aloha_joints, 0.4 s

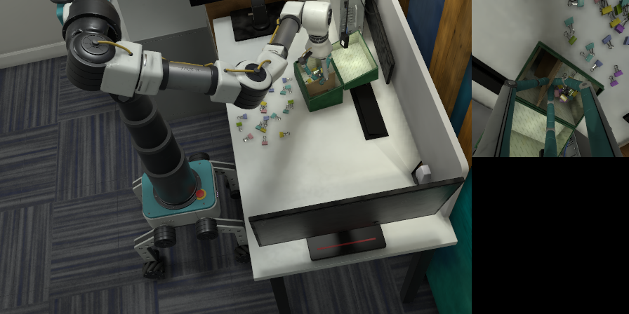R joints 62 6 -89 68 63 -79 -34, 598 61 74, 1 -1 -100, -17 99 -1, 0, tips 0 -8 199, 4 3 199, -4 3 199. Torso joints 492. Camera 381 -1094 1525, -6 53 -84, 98 -12 -15
[1.081, 0.098, -1.550, 1.194, 1.106, -1.379, -0.602, 0.00, 0.000, -0.008, 0.199, 0.004, 0.003, 0.199, -0.004, 0.003, 0.199, 0.492]

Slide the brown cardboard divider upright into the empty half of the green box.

[1.063, 0.083, -1.547, 1.156, 1.095, -1.363, -0.562, 0.04, 0.000, 0.005, 0.194, -0.012, -0.007, 0.191, 0.010, -0.006, 0.192, 0.492]
